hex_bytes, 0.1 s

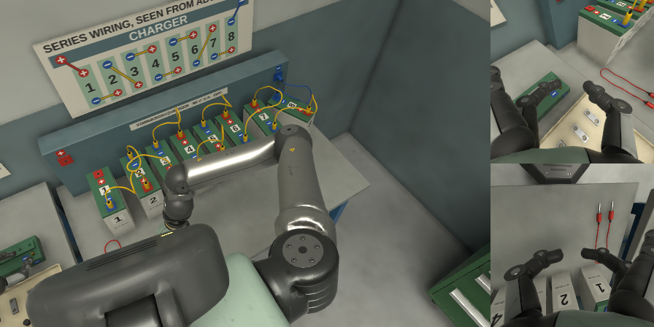R -198 1026 396, -21 97 -14, -80 -25 -54, 25, tips 0 -22 129, 23 103 129, 0 20 130, -23 103 129. L -612 985 350, 21 52 83, 96 6 -28, 34, tips 0 27 145, 23 -102 129, 0 -25 146, -23 -103 129. Base. Camera 1918, 2 82 57, 100 -2 0

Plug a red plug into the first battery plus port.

81B8E78E38208157DECD7800800800800800800800800800800800800800800800800800800BAA800800800800800800800800800800800800800800800
